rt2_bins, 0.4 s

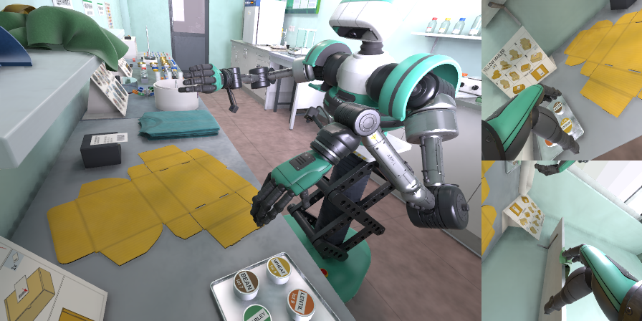R 650 -48 1067, 99 9 -11, -5 95 31, 96, tips 15 -12 123, 21 106 124, 4 106 125, -13 107 122, -28 104 102. L 509 334 916, 0 0 -100, -100 0 0, 96, tips 15 12 123, 21 -106 124, 4 -106 125, -13 -107 122, -28 -104 102. Base. Camera 733 662 1244, -31 -81 -50, -95 32 7

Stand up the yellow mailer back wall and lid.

0 129 98 125 185 219 81 0 128 128 128 128 128 128 128 128 128 128 128 128 128 128 128 128 128 128 128 128 128 0 128 128 128 128 128 128 128 128 128 128 128 128 128 128 128 128 128 128
